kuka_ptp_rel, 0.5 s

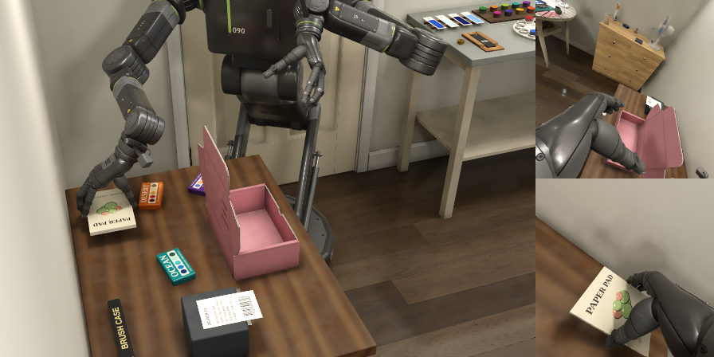R joints 72 14 -66 53 25 -92 91, 662 -206 814, 0 0 -100, 53 -85 -1, 96, tips 15 -7 124, 21 109 123, 4 110 123, -13 108 121, -28 103 102. L joints 84 52 -58 131 45 -98 148, 506 184 1100, 65 -53 -55, -50 -84 22, 96, tips 15 12 123, 21 -106 124, 4 -106 125, -13 -107 122, -28 -104 102. Torso joints 254. Base. Camera 1815 442 1772, -80 -19 -57, -23 97 0

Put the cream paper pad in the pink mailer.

R: PTP_REL {A1 -0.99, A2 3.86, A3 0.56, A4 11.07, A5 0.64, A6 -4.99, A7 0.32}
R: GRIP(86.8)
L: PTP_REL {A1 0.39, A2 1.09, A3 1.00, A4 -0.18, A5 1.28, A6 0.34, A7 -1.05}
